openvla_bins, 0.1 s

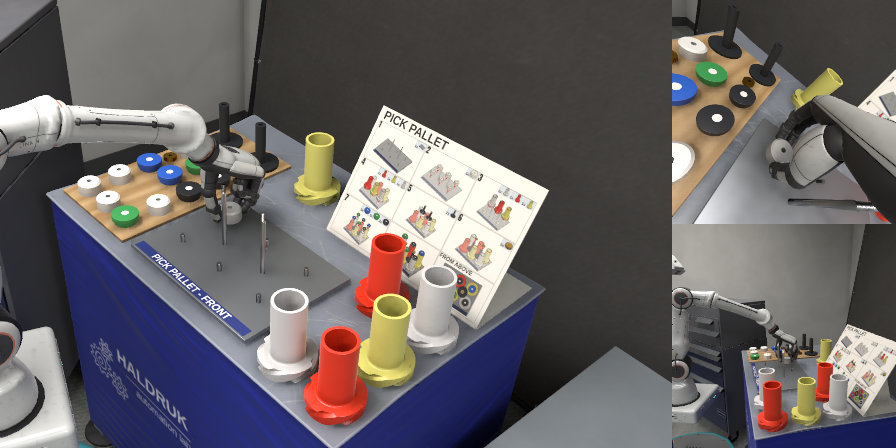R -233 -35 1738, -6 81 59, 69 -39 61, 42, tips 21 33 177, 34 96 178, 9 96 178, -14 61 79, -31 59 72. Base. Camera 1053, 6 -81 -59

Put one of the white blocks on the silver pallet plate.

128 129 129 128 128 128 51 128 128 128 128 128 128 128 128 128 128 128 128 128 128 128 128 128 128
